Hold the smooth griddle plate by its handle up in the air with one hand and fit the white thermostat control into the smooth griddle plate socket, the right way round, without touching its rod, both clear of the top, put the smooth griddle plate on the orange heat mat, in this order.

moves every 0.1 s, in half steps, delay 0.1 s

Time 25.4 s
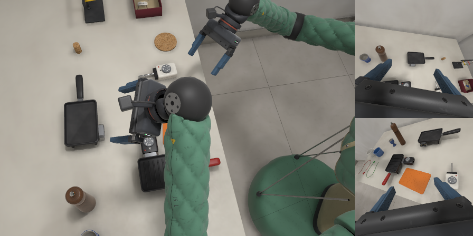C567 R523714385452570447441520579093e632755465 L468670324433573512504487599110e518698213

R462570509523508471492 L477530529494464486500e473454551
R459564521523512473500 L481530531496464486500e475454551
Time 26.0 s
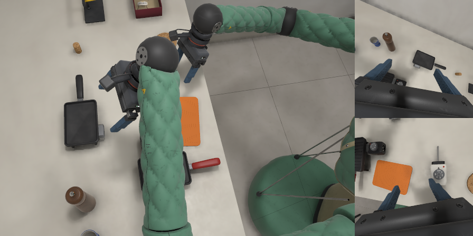C567 R509734393468591472458513590076e622746463 L461681333444581484466495594110e512684226

R452532563524524487500e468466495 L487534526498464492500e487438550
R459518555520520491500 L489534528496464492500e487438556
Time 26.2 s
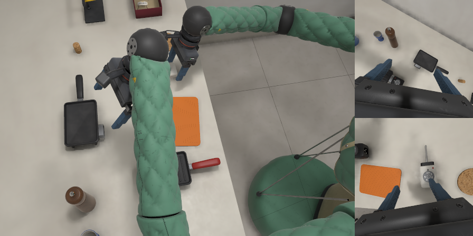C567 R503738399472594483467508594076e619744462 L459685336450583475453498588110e511678230

R475512541514516494500 L489534526496464492500e490446558
R487504522 L487536528498462494500e490456564
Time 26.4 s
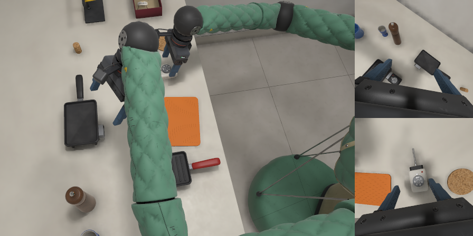C567 R498741406475596492475501597076e615738463 L457691340458584465438502578110e509667238

L487536526498462494500e490466570
L487540528498462494500e490476574
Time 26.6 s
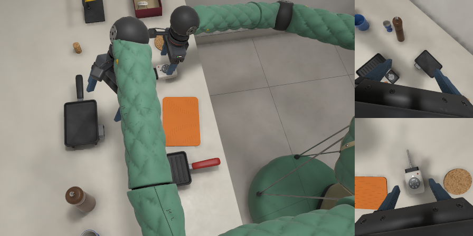C567 R498741406475597493476501597076e615738463 L455695343466584458427504568110e508663244

L485542530500464494485e490488576
R502496500502500500500 L483544530500464496500e490498578
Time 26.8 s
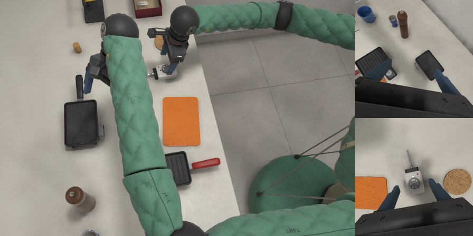C567 R498741406475597493476501597076e615738463 L452700346474585454418506557110e508660251

L481548533500462496471e492502582
L477552535502462496500e494496588
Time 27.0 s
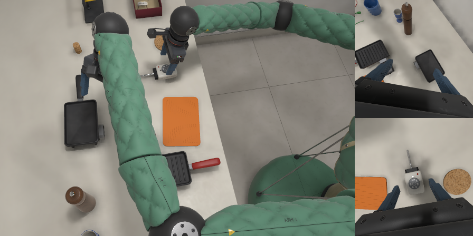C567 R497741406475597494476500597076e614737462 L450706349483585450411508544085e507660258

R504498502 L473552537502464498482e498492590
L469552539504464500500e501490598
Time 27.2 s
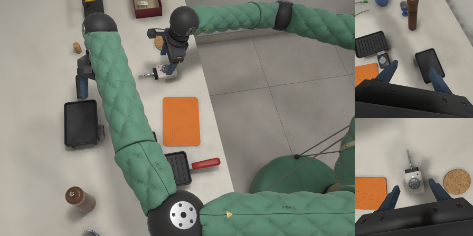C567 R497741406475597494476500597076e614737463 L446712353491585449405509531067e507658266

L461558543506464500486e505494610
L449564547510464504500e503520616
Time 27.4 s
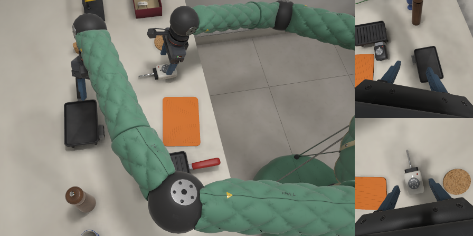C567 R498741407475597494476500597076e615737463 L442719358499586449402509517053e507655276

L443564551512466506500
L437564556518468508500
